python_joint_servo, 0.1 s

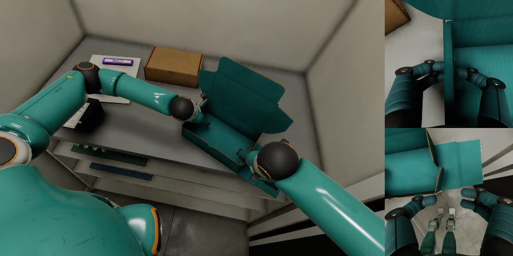R joints 104 65 -83 120 -101 73 -9, 478 -135 119, 37 6 -93, 1 -100 -6, 40, tips 0 -30 130, 12 28 131, -12 28 131. L joints 75 50 -67 106 -140 83 -19, 574 161 18, 59 12 -80, 1 -99 -14, 6, tips 0 17 130, 12 -9 128, -12 -3 132. Torso joints 470. Base. Camera 156 -113 667, 45 32 -83, 66 -75 7
right.servo_j([1.817, 1.130, -1.457, 2.088, -1.759, 1.267, -0.159])
right.gripper.move(0.040)
right.move_thumb(0.000, -0.030, 0.130)
right.move_index(0.012, 0.028, 0.131)
right.move_middle(-0.012, 0.028, 0.131)
left.servo_j([1.311, 0.872, -1.171, 1.845, -2.441, 1.450, -0.324])
left.gripper.move(0.006)
left.move_thumb(0.000, 0.017, 0.130)
left.move_index(0.012, -0.009, 0.128)
left.move_middle(-0.012, -0.003, 0.132)
torso.move(0.470)
base.move(0.000, 0.000, 0.000)

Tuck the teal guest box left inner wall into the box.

right.servo_j([1.815, 1.132, -1.452, 2.079, -1.731, 1.268, -0.181])
right.move_thumb(0.000, -0.029, 0.129)
right.move_index(0.012, 0.027, 0.131)
left.servo_j([1.313, 0.879, -1.164, 1.787, -2.431, 1.403, -0.362])
left.gripper.move(0.000)
left.move_thumb(0.000, 0.010, 0.125)
left.move_index(0.012, -0.008, 0.128)
left.move_middle(-0.012, 0.006, 0.126)
